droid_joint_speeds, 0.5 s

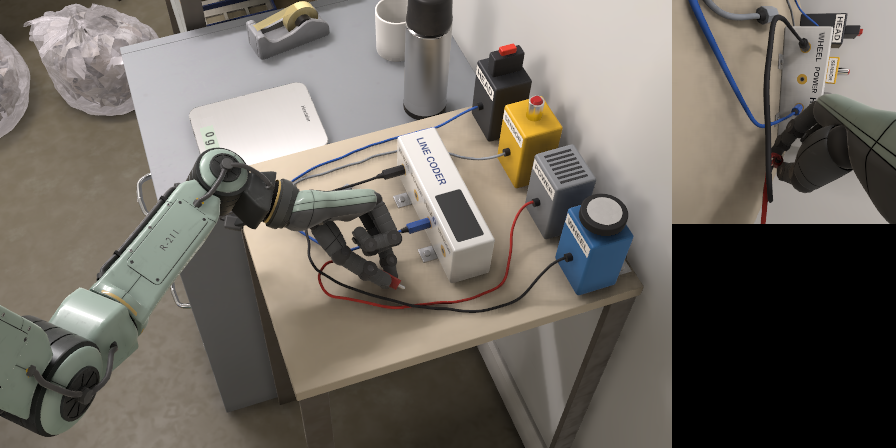R joints -67 9 76 -64 -70 21, 466 360 36, 56 -58 -59, 74 68 4, 0, tips 12 48 147, 31 67 151, 8 52 81, -13 49 73. Torso joints 754. Camera 463 -297 1029, -5 60 -80, 100 3 -4

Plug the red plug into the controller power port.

[0.09, -0.25, 0.50, 0.31, 0.50, -0.65, 1.00, -0.003, 0.000, 0.000, -0.001, -0.002, 0.000, 0.000, 0.002, -0.009, 0.000, 0.004, -0.008, 0.001]
